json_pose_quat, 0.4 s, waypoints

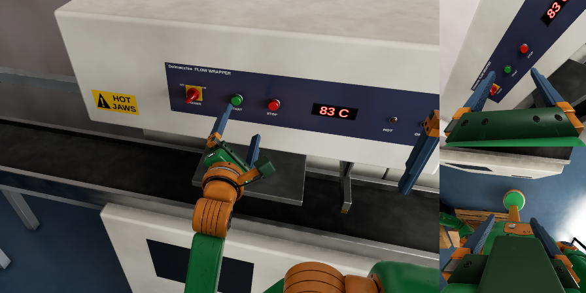R 225 43 1354, 0 0 -100, 0 -100 0, 80. L 406 337 1262, 100 1 0, 1 -67 -74, 80. Camera -107 247 1677, 72 19 -67, 25 -97 -1
{"right": {"position": [0.225, 0.043, 1.354], "rotation": [0.001, -1.000, 0.001, 0.001], "gripper": 0.080}, "left": {"position": [0.406, 0.337, 1.262], "rotation": [0.291, -0.646, 0.284, -0.645], "gripper": 0.080}}

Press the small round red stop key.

{"done": true}
